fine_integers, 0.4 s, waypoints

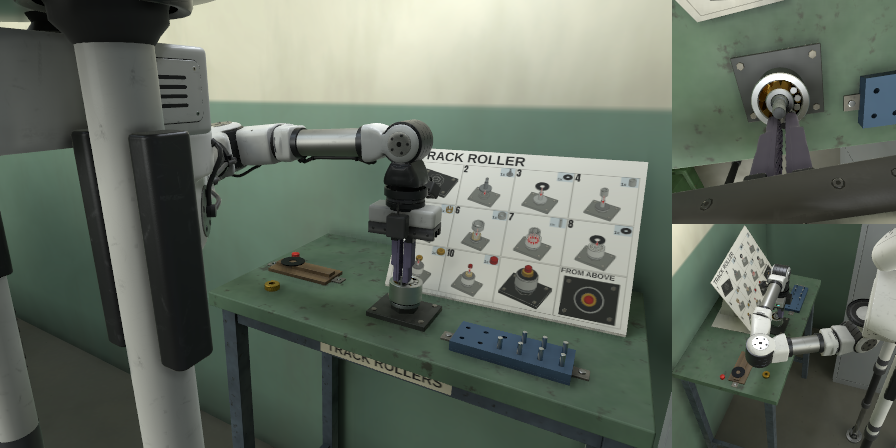R 585 -164 84, 1 -1 -100, 7 -100 1, 6. Base. Camera -85 -439 387, 82 50 -29, 52 -85 0
58516,-16406,8387,31344,1095,84,567,0,0,0

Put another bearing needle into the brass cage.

58518,-16407,7840,31343,1110,93,2067,-1,0,0
